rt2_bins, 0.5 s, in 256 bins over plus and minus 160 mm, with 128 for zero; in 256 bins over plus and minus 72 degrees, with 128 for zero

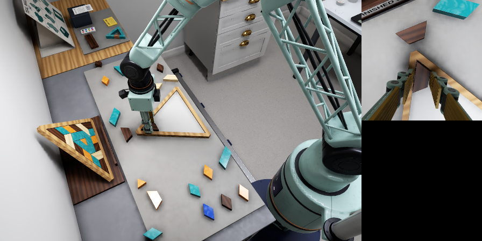R 727 -6 54, 0 0 -100, 26 -97 0, 39. Base. Camera 401 526 926, 19 -55 -81, -95 -31 -1

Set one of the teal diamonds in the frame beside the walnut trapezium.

0 124 137 145 128 128 131 182 128 128 128
